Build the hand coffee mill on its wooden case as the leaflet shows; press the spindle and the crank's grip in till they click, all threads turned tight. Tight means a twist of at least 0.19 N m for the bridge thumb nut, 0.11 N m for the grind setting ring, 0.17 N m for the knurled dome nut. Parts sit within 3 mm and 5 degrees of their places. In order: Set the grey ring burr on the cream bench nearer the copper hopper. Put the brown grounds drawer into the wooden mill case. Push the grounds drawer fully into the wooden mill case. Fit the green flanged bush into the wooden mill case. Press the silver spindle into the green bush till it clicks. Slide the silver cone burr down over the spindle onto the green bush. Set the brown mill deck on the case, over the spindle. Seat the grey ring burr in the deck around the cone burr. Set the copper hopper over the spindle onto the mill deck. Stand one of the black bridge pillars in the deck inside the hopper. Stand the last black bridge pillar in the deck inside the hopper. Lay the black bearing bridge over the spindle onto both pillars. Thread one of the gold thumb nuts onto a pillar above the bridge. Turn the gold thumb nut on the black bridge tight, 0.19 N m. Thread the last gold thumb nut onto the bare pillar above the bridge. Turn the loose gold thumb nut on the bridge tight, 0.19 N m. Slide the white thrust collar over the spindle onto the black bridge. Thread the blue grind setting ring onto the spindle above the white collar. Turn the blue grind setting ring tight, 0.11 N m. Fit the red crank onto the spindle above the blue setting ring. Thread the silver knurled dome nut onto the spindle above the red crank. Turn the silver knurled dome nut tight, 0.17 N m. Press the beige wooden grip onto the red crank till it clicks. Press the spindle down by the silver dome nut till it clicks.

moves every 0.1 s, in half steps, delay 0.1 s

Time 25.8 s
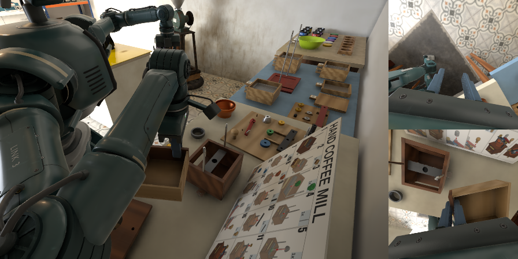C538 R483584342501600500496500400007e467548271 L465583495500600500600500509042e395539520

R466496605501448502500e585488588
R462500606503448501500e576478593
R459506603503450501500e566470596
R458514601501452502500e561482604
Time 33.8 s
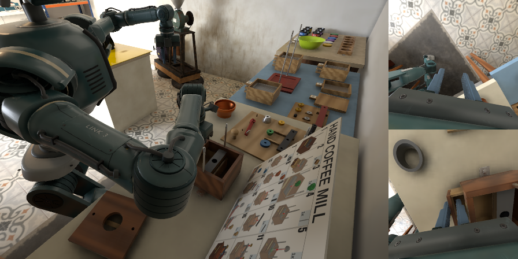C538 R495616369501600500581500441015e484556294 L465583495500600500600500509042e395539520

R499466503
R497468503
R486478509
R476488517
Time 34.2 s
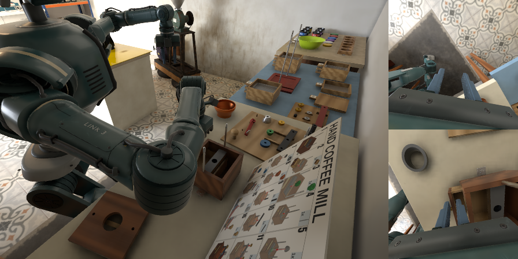C538 R495609369501600500581499441015e485553295 L465583495500600500600500509042e395539520

R470500523
R470506523
R476520517
R486530509
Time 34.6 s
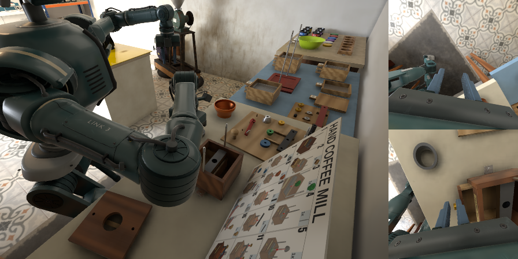C538 R489609374501600500581499441015e486555299 L465583495500600500600500509042e395539520

R498538501496500495500
R509538495492500490500
R519528487491500486500
R527516480489500487500
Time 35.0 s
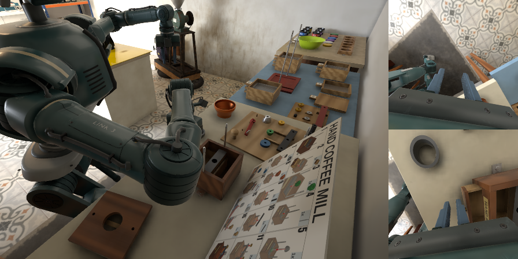C538 R490617373507600496581492442015e486558300 L465583496500600500600500509042e395539520

R532506475489500487500
R532502476492500488500
R522500484495500491500
Re501490497
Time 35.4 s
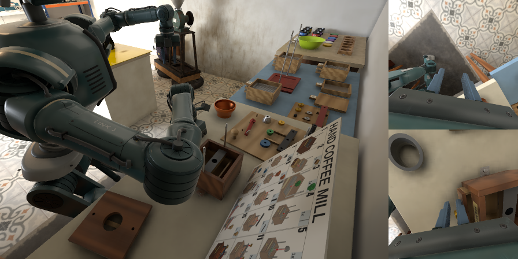C538 R495618369514599490580483442015e486557299 L465583495500600500600500509042e395539520

hold
hold
hold
hold
R502500499
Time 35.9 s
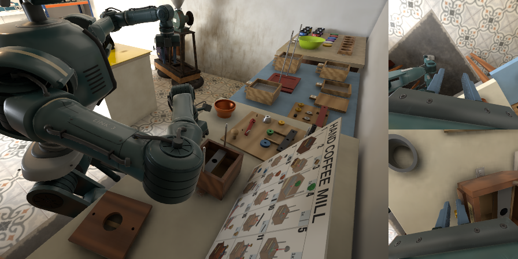C538 R496618368515598490580482442015e487556300 L465583495500600500600500509042e395539520

R503500497
R507500496
R507500496
R507500496
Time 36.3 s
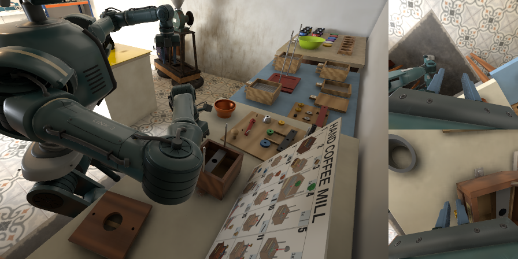C538 R497618368515598490580482442015e486555299 L465583495500600500600500509042e395539520

R507500496
R507500496
R509500495
R510500492
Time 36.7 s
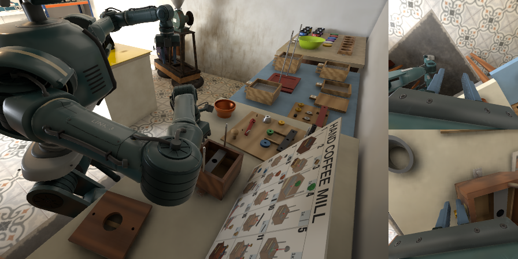C538 R497618367515598490580482443014e486555298 L465583496500600500600500509042e395539520

R500500500
hold
hold
hold
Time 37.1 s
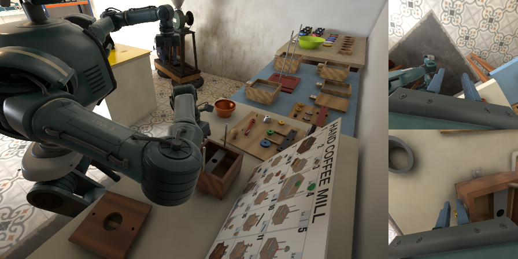C538 R497618367515598490580482442015e486555299 L465583495500600500600500509042e395539520

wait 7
R490490508
R479478513501500502525
R476454517503500503500
R481434513504500507500
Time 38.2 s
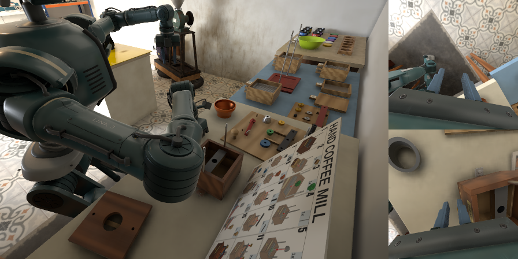C538 R494613369514599490580483442029e487554300 L465583495500600500600500509042e395539520

R487412511508500512500
R488400508510500516500
R485402507510500516500
R482414508509500514500
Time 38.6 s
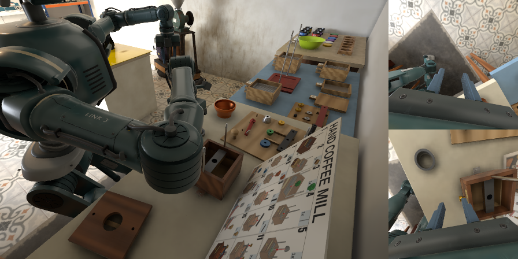C538 R491592372504600498581496441040e487546298 L465583495500600500600500509042e395539520

R482440510505500509500
R485464511502500506500
R490486508
hold
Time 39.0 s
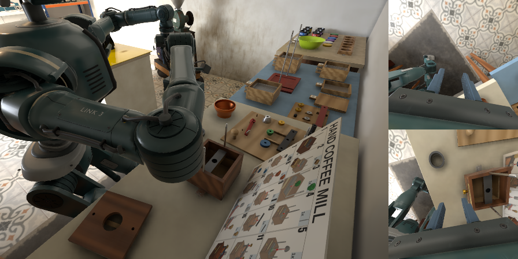C538 R488585373500600499581500441040e488543300 L465583496500600500600500509042e395539520

hold
hold
B500501498
B500503493
B500505485
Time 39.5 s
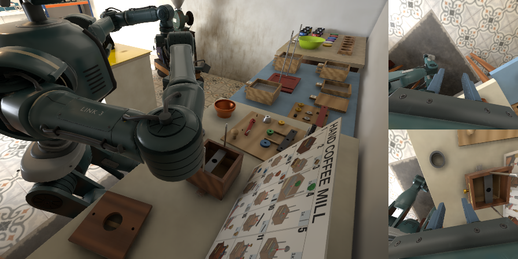C538 R488585373500600499581500441040e487543299 L466583495500600500600500509042e396539521

B501508477
B501511469
R500500500 B502514461
B502517453
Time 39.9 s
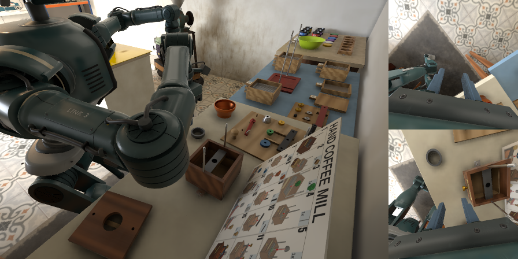C538 R486585369500600499575500434040e479543296 L475583493500600500600500500042e407539524

B502519446
B502521440
B503523435
B503525430
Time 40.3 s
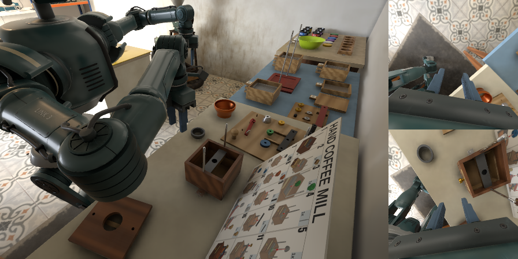C538 R481585362500600500561500421040e463543291 L494583485500600500598500481042e430539528

B504527425
B504528420
B504529417
B504530415
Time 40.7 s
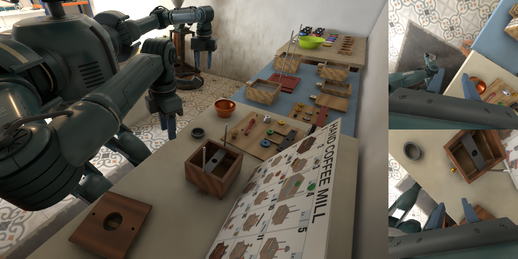C538 R474585354500600500541500409040e440543290 L515583471500600500591500459042e462539528

B504531414
B504531413
B505531413
B505530414
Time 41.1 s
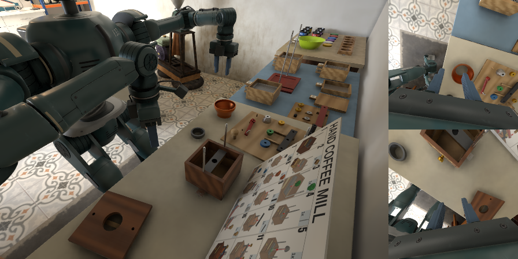C538 R465585349500600500520500402040e415543294 L531583454500600500580500440042e495539519

B505530415
B504529417
B503528420
B503527424
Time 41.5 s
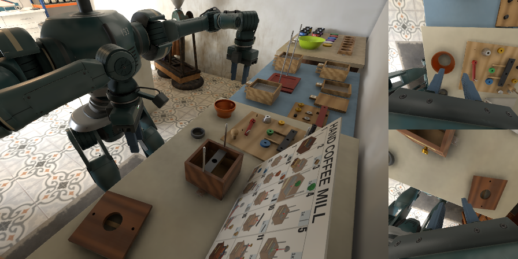C538 R454585345500600500496500400040e393543304 L543583431500600500563500422042e525539503

B503526429
B503524435
B503521440
B503519446
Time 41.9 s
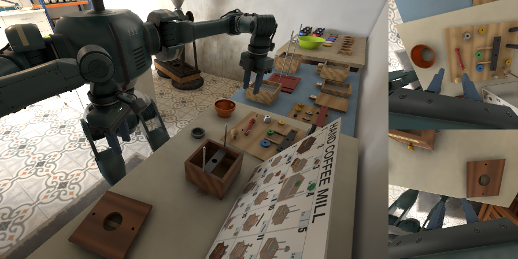C538 R446585344500600500477500403040e377543315 L550583411500600500547500412042e545539486

B502517452
B501514460
B501511468
B501508476
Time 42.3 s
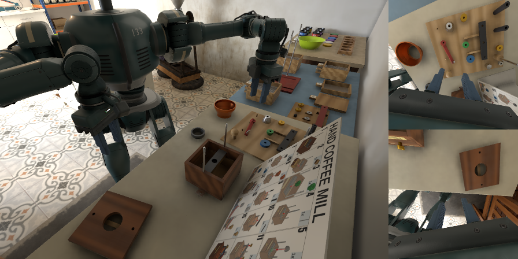C538 R440585344500600500465500406040e369543324 L551583398500600500536500407042e556539473

B500506484
B500503492
hold
hold
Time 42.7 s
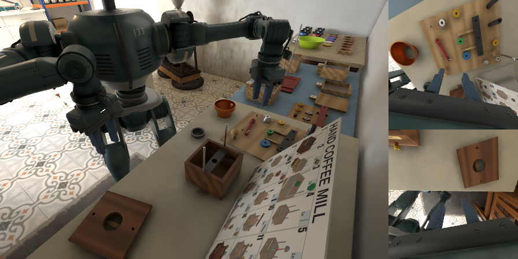C538 R438585344500600500462500407040e367543326 L551583395500600500533500406042e559539469

hold
E511501
E535504
E569508
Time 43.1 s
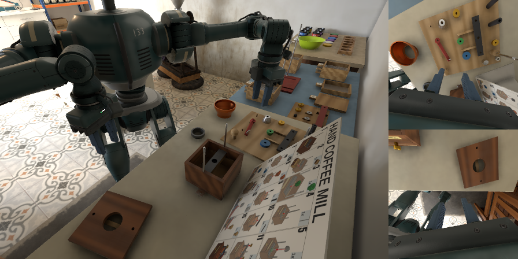C538 R438585344499600500463500407040e367543326 L551583395500600500533500406042e558539469

E602512
E628515
E642517
E642517
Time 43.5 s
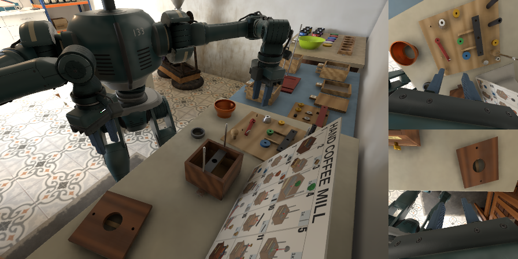C538 R438585344499600500463500407040e367543326 L551583395500600500533500406042e559539469

E628515
E600512
E563508
hold
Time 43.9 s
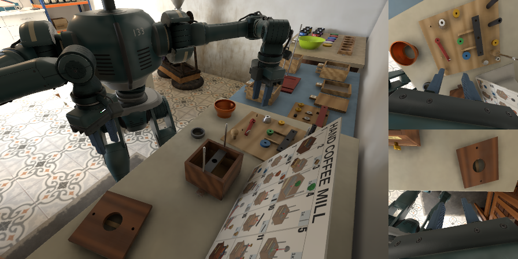C538 R438585344499600500463500407040e367543326 L551583395500600500533500406042e559539469

hold
hold
hold
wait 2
R493498478499484496519 L519506506502496493500
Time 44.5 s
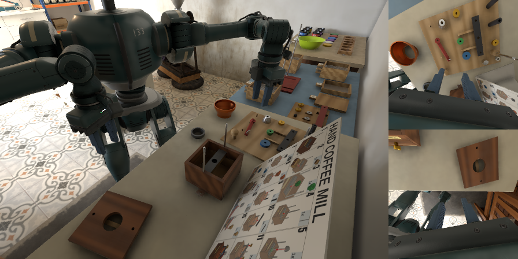C538 R438585344499600500463500407040e367543326 L551583395500600500533500406042e559539469

R489498454497464490500 L541516512507492485500
R487506438497440480500 L559540519513484471500
R488516437500420473500 L563564521520478456500
R486524441503408470500 L555582521525474449500
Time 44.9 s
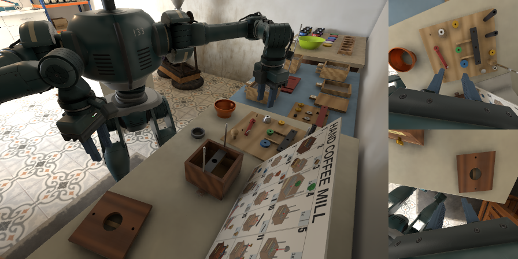C538 R436586334510600500493501400040e355546329 L560588398515599507541500409042e559540468

R488528447505406469500 L546582519526474451500
R489534454510404470500 L529568513521482465500
R488538459515404474500 L515548507513490481500
R484544462521406477500 L505528504506494491500
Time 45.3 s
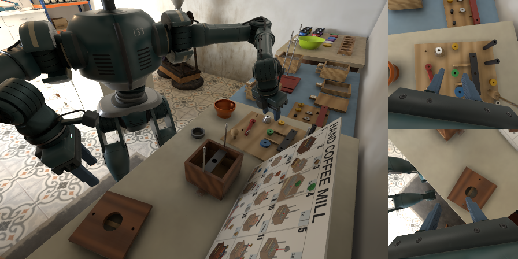C538 R434592324525595518556501417059e348553332 L569604401540588526555500416042e560542459

R482550466523410481500 L501512502
R487552475519428486500 L500504500
R490546483513452491500
R494528492505476496500
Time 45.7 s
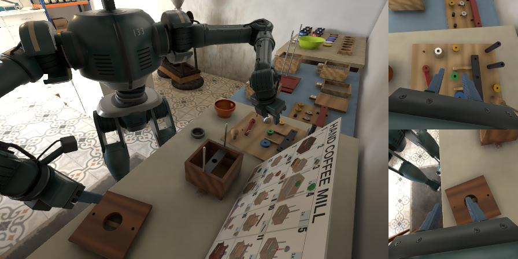C538 R431602317519587545592500461059e356559331 L569606401541587528556500417042e561542458

hold
hold
R500500500
R500500500500500500500
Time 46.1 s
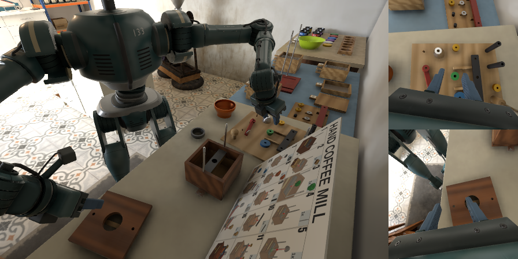C538 R430604317517587547594500467059e357560330 L569606401541587528556500417042e561542458

hold
R500500500 L502502499
L506516495
L511530492
L511540492e503504480
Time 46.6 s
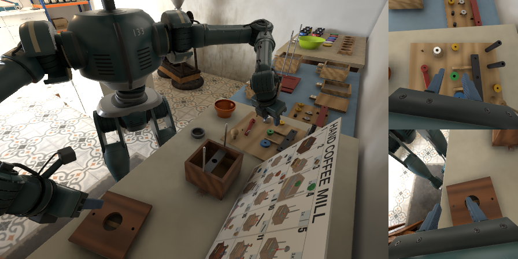C538 R430604317517587547594500467059e357560330 L570609400541587528556500417042e561543457

L507542492e501504484
L505540496e501506487
L502536499e500508490
L500522500e501502494
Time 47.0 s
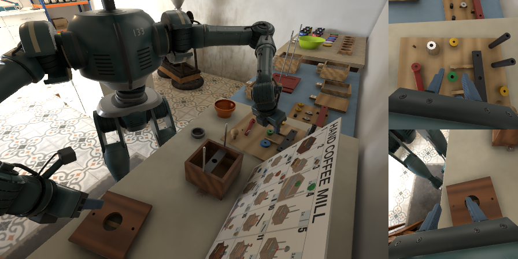C538 R430604317517587547594500467059e357560330 L571618399541587528556500417042e561544453

L500508500
L500500500
L500500500499500498460
L500500500499502498460
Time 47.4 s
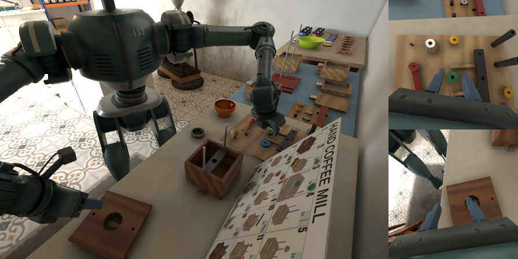C538 R430604317517587547594500467059e357560330 L571619399542587528556500417038e561544453

L500500500500500500460
L500500500500500500467
hold
hold
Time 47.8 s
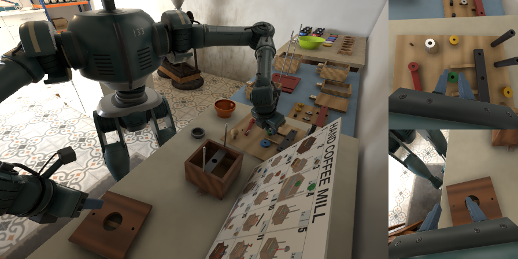C538 R430604317517587547594500467059e357560330 L571619399542587528556499417023e561544453

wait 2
L498482501
L494466502
L476460508
L455466516
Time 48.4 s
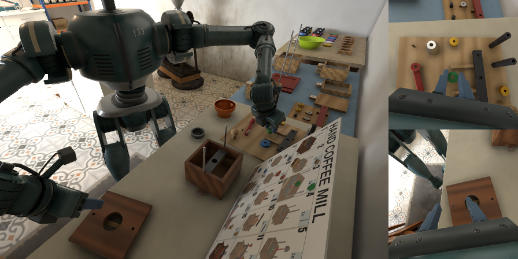C538 R430604317517587547594500467059e357560330 L570614400542587527556499417023e561543455

L430468519
L410470519
L401470513
L397472508501500502500
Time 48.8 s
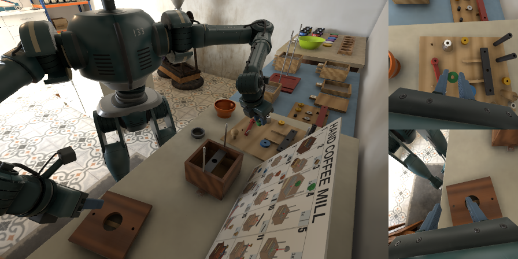C538 R430604317517587547594500467059e357560330 L555608403542587527556499417023e561542455

L396474500501506502500e499488441
L396476490501514502500e495482419
L399476477501528502500e489466404
L402478465501542502500e480448391
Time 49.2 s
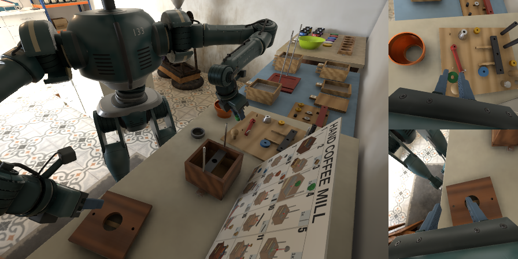C538 R430604317517587547594500467059e357559331 L533602403544587524550499413023e560538440

L409476453500554500500e464434383
L412474441500558500500e452440384
L420478427501562502500e451462399
L430478415501562502500e453474418
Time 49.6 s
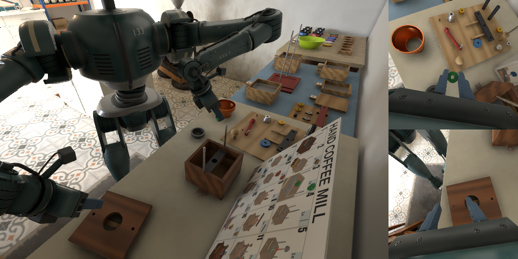C538 R430604317517587547594500467059e357560330 L514597393550586506513500401023e551527416

L445480404500562503500e459478441
L459484396498562501500
L475490392498560501500
L490496391498554501500
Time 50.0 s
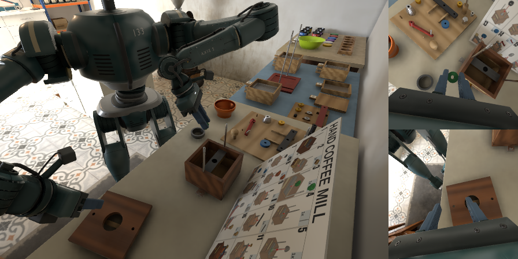C538 R430604317517587547594500467059e357560330 L504593373548587485469500405023e544524406

L503508409498542501500
L510520433500530500500
L510532463500518500500e506528498
L507534485
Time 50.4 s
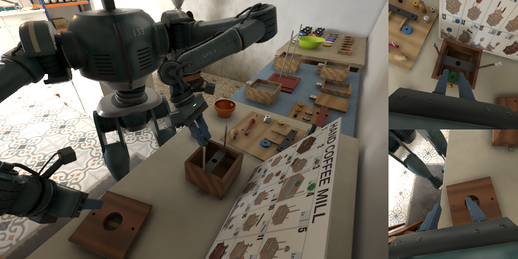C538 R430604317517587547594500467059e357560330 L504595356542587473444501417023e544527405

L503524498
L502512499
L500506500500500500500
hold
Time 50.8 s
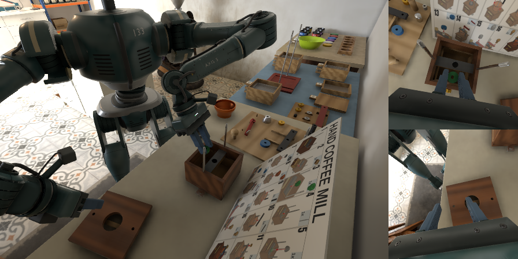C538 R430604317517587547594500467059e357560330 L504600355541587472443500418023e544530405

hold
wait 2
L502500499
L505500496
L508502494500502500500
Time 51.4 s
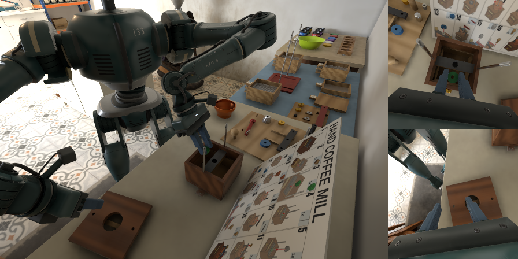C538 R430604317517587547594500467059e357560330 L504600354541587471443500418023e545530405

L508502494
L508502494
L508502494
L508502494
